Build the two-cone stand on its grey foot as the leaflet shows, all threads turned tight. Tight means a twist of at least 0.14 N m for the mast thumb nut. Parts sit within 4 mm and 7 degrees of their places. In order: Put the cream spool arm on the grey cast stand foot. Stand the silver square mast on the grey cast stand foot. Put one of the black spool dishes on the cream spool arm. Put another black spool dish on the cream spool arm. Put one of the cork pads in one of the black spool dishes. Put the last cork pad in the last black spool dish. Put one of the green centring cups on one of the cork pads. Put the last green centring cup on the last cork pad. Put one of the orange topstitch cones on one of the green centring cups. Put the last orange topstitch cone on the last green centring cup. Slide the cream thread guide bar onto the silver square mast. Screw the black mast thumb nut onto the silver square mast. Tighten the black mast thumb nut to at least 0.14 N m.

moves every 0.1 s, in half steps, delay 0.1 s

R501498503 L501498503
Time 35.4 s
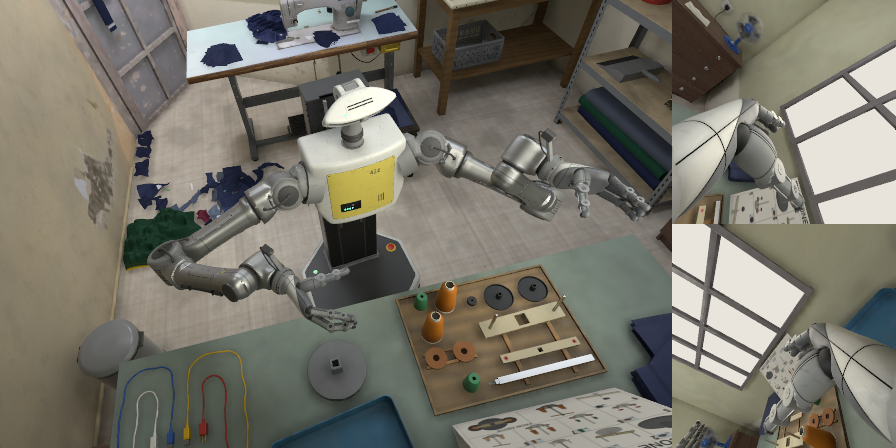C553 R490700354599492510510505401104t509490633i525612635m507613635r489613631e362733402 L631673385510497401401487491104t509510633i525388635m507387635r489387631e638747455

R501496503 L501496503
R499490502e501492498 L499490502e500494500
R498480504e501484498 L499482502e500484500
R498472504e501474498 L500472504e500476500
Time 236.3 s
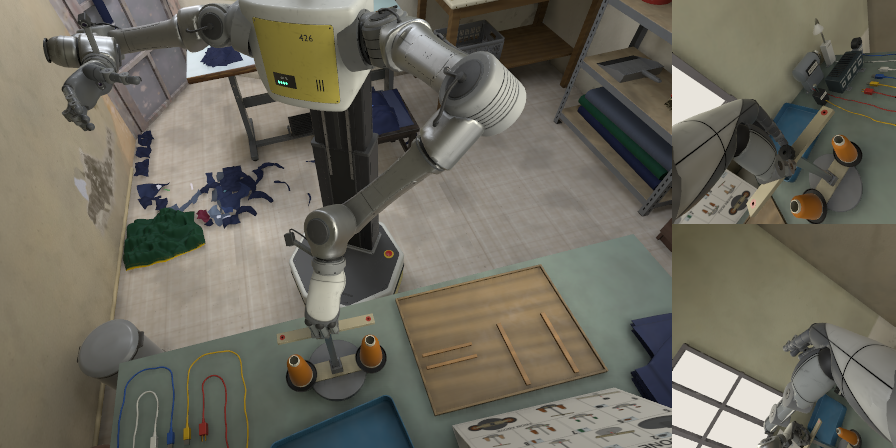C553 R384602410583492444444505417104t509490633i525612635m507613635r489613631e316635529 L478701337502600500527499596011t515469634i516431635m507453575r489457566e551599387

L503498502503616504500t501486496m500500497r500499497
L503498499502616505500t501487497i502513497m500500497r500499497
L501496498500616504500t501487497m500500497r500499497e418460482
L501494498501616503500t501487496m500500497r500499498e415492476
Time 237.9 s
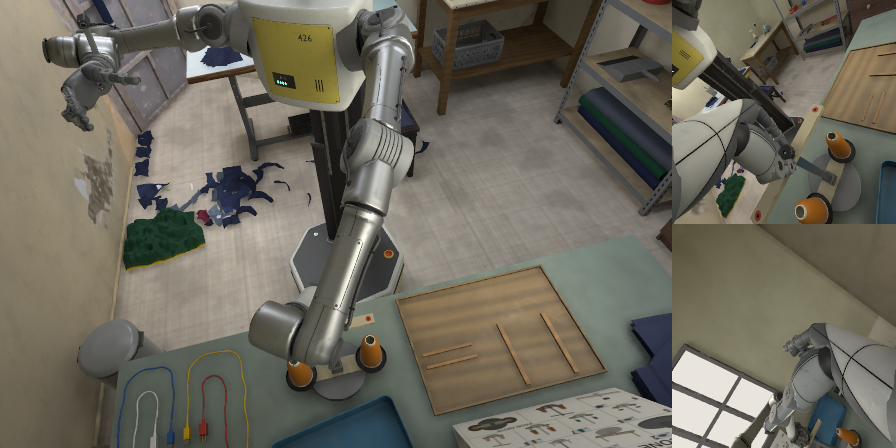C553 R384602410583492444444505417104t509490633i525612635m507613635r489613631e316635529 L479701337499600500456499410011t515469634i516431635m507452568r489453560e509621381

L501496503499618497500t500486496e481452505
L501496503499618497500t500486496
L502496501501616498500t500486496e513446505
L502496501500616500500t500486496
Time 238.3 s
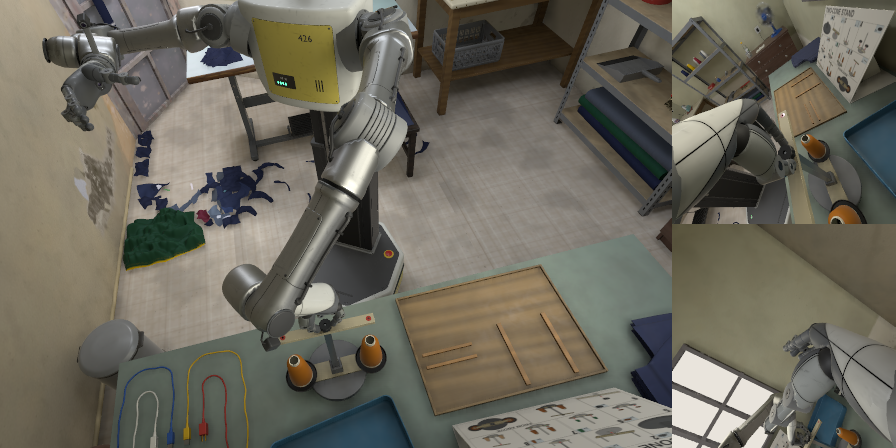C553 R384602410583492444444505417104t509490633i525612635m507613635r489613631e316635529 L479701337500600500404500473011t515469634i516431635m507452568r489453560e506609382

L500496500500618500500t500486496
L501496503500618500500t500486496
L501496503500616500500t500486496
L501496503499608502500t500486496e571472505
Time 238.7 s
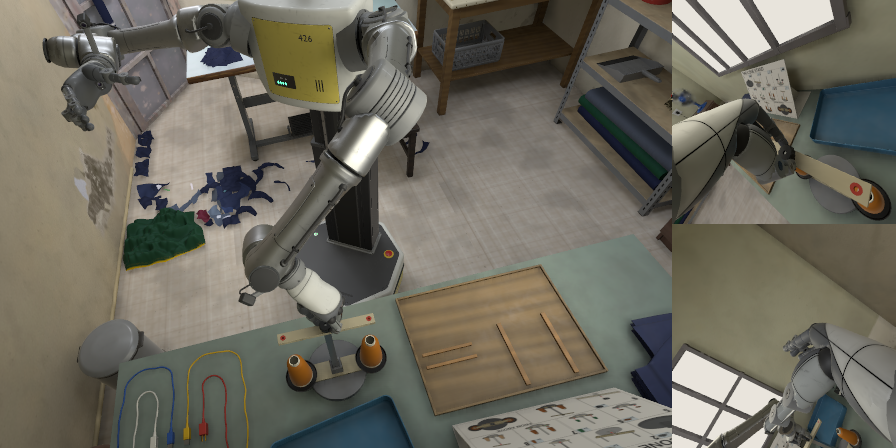C553 R384602410583492444444505417104t509490633i525612635m507613635r489613631e316635529 L479701337501600501415500553011t515469634i516431635m507452568r489453560e513596383

L500496504499570502500t500486496
L503496504499528502500t500486496
Lt500486496
Lt500486496
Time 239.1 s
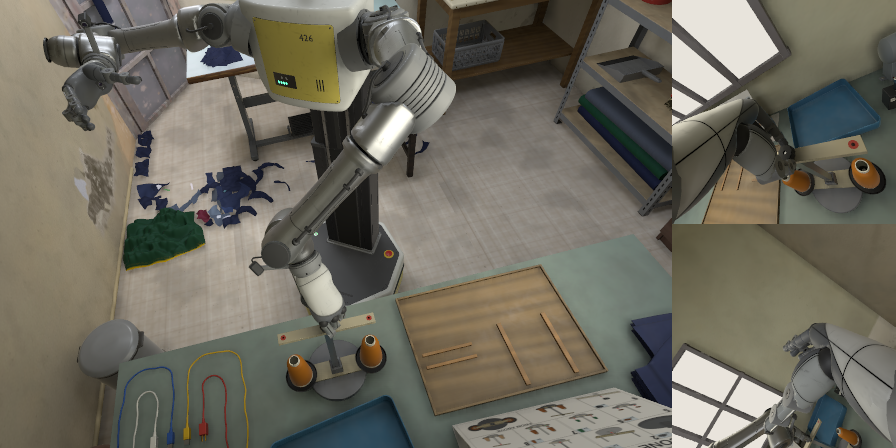C553 R384602410583492444444505417104t509490633i525612635m507613635r489613631e316635529 L479701337501600500444500583011t515469634i516431635m507452568r489453560e523592384

Lt500486496
Lt500486496
L503494502t500486496
Lt500486496
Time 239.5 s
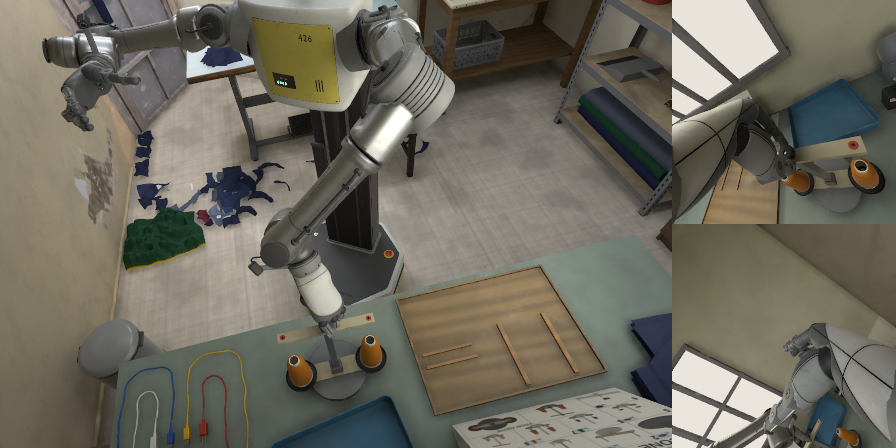C553 R384602410583492444444505417104t509490633i525612635m507613635r489613631e316635529 L478701337501600500444500583011t515469634i516431635m507452568r489453560e523592384

L502494501t500486496
Lt500486496
Lt500486496
Lt500486496
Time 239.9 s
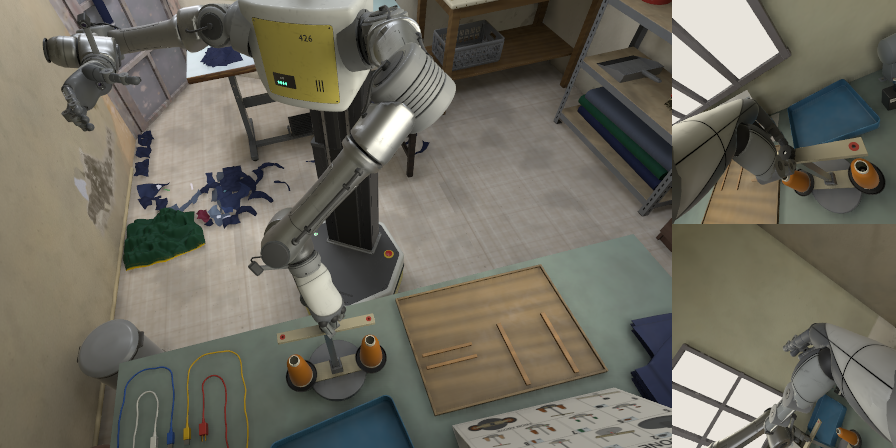C553 R384602410583492444444505417104t509490633i525612635m507613635r489613631e316635529 L478700337501600500444500583011t515469634i516431635m507452568r489453560e523592384

Lt500486496
Lt500486496e475486504
Lt500486496e456472510
Lt500486496e448468512
Lt500491498i501509498e457476511
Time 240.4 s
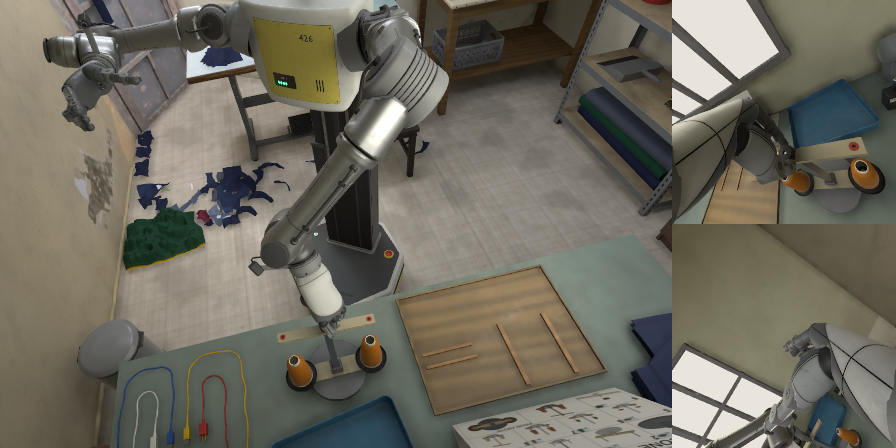C553 R384602410583492444444505417104t509490633i525612635m507613635r489613631e316635529 L478701337500600500444500583011t515469634i516431635m507452568r489453560e519588385

L501494503500498500500t500498500i500502500
L503496502500496500500t500501500i500499500
L506496501500492500500e503512495
L505498503500488500500t500501499i500500499
